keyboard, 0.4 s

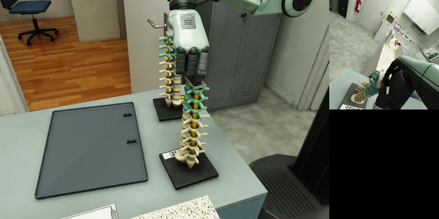R 73 346 596, -1 100 0, 13 0 -99, 17, tips 23 31 128, 23 82 131, 8 52 89, -13 49 79. Base. Camera 686, 0 60 80, 100 0 0

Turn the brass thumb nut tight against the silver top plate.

> d1 s1 q22 x1
